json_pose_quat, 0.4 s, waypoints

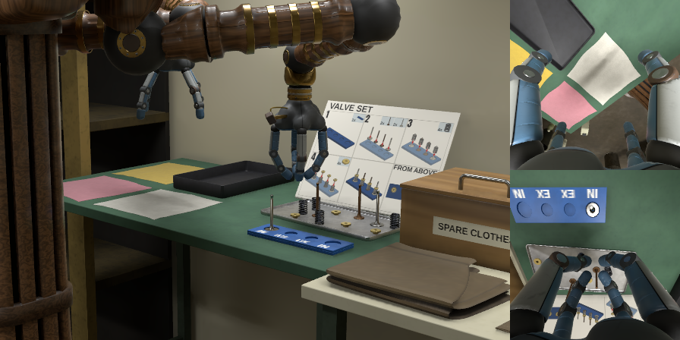R 610 -225 973, -1 0 -100, 71 70 -1, 26, tips 0 -23 179, 23 0 179, 0 23 179, -23 0 179. L 587 199 1094, 0 0 -100, 0 -100 0, 195, tips 0 110 179, 110 0 179, 0 -110 179, -110 0 179. Base. Camera -951 -1441 1377, 74 64 -20, 66 -75 0
{"right": {"position": [0.610, -0.225, 0.973], "rotation": [0.005, -0.385, -0.923, 0.004], "gripper": 0.026, "thumb": [0.000, -0.023, 0.179], "index": [0.023, 0.000, 0.179], "middle": [0.000, 0.023, 0.179], "ring": [-0.023, 0.000, 0.179]}, "left": {"position": [0.587, 0.199, 1.094], "rotation": [0.001, 1.000, -0.002, 0.000], "gripper": 0.195, "thumb": [0.000, 0.110, 0.179], "index": [0.110, 0.000, 0.179], "middle": [0.000, -0.110, 0.179], "ring": [-0.110, 0.000, 0.179]}, "base": [0.000, 0.000, 0.000]}

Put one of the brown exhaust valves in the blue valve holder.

{"right": {"position": [0.692, -0.222, 0.967], "rotation": [0.001, -0.385, -0.923, 0.003], "thumb": [0.000, -0.023, 0.178], "middle": [0.000, 0.024, 0.179], "ring": [-0.023, 0.000, 0.178]}}
